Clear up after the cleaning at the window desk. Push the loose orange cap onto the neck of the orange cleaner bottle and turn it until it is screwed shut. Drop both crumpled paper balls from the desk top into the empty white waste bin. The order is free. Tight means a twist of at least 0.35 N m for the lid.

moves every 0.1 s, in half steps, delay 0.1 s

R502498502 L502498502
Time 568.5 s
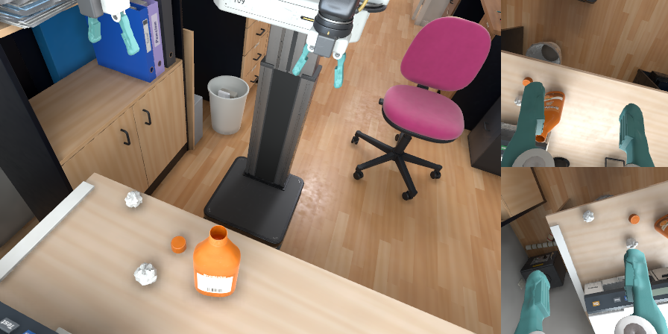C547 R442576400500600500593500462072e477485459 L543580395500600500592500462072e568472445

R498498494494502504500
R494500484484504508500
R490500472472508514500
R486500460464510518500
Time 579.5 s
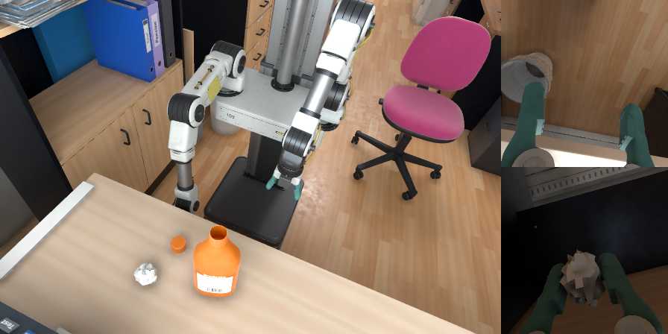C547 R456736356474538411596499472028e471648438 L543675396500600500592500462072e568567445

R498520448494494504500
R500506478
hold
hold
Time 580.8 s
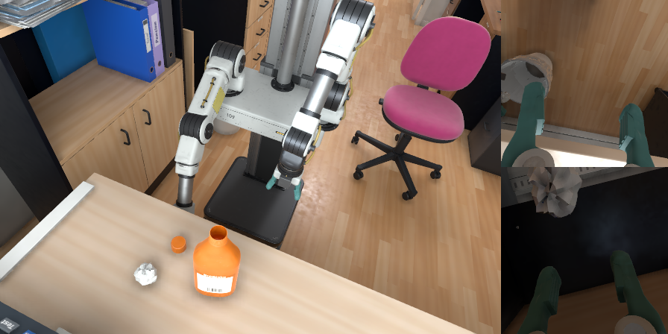C547 R455740347476534409597500475068e475658440 L543675396500600500592500462072e568567445

hold
hold
R506492512
R516480534500502498500
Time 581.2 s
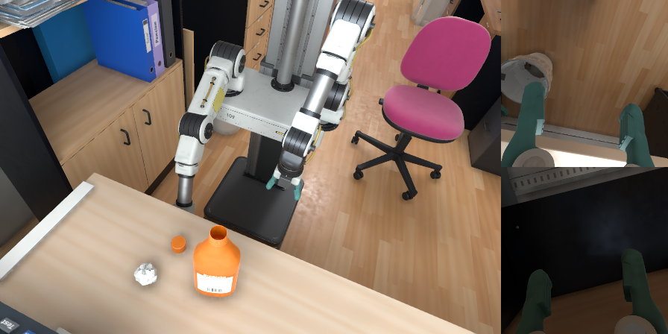C547 R456739348476535409597500475069e475657440 L543675396500600500592500462072e568567445

R526462562502506498500
R536448586504508496500
R540438598506508496500
R542432602508508496500
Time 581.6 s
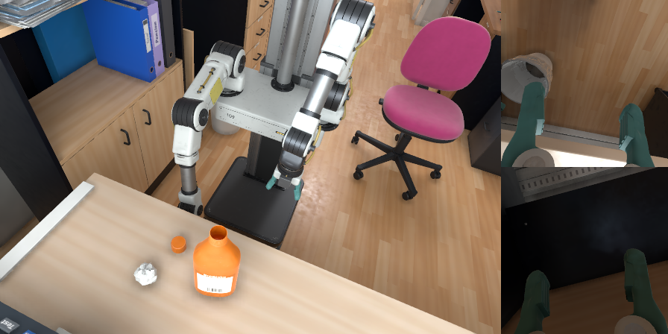C547 R463729366473538412595499470072e471637436 L543675396500600500592500462072e568567444

R542426598508508496500
R542420596508508496500
R538414588508508496500
R536406582510506496500
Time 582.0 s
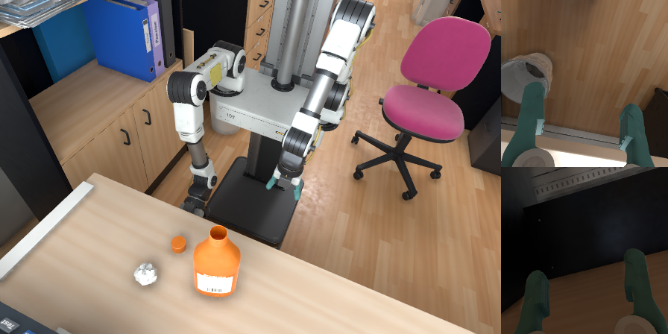C547 R471712385470545416594498465072e470615438 L543675396500600500592500462072e568567444

R530396566514504496500
R524386548516502496500
R516378520518500498500
R502378490518494498500
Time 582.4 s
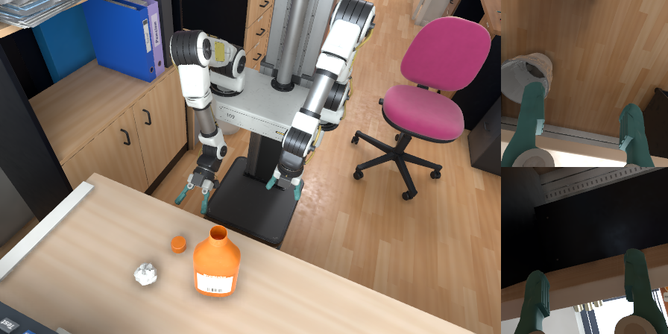C547 R475693393470554421593499464072e474590449 L543675396500600500592500462072e568567444

R490386456518488500500
R478402428518484500500
R470422404520478502500
R466442392520474504500
